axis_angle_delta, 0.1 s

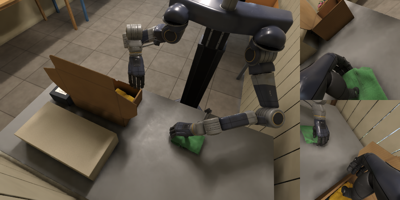R 348 -275 1012, 0 0 -100, 87 50 0, 40, tips 15 20 124, 21 74 126, 4 74 125, -13 75 122, -28 77 109. L 425 2 796, 0 1 -100, 0 100 1, 46, tips 15 -16 124, 21 -77 126, 4 -77 125, -12 -77 121, -27 -80 110. Base. Camera 858 -24 1642, -55 -21 -81, -40 92 4

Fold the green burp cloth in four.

right position: 0.0 0.0 0.0; gripper: 4.0; thumb: 0.0 0.0 0.0; index: 0.0 -0.1 0.0; middle: 0.0 0.0 0.0; ring: 0.0 0.0 0.0; little: 0.0 0.0 0.0
left position: 0.0 0.0 -0.1; rotation: -0.95 0.32 0.01 0.1; gripper: 4.0; thumb: 0.0 -0.3 0.1; index: 0.0 0.5 0.0; middle: 0.0 0.4 0.0; ring: 0.0 0.3 0.0; little: 0.0 0.1 0.0
base: 0.0 0.0 0.0
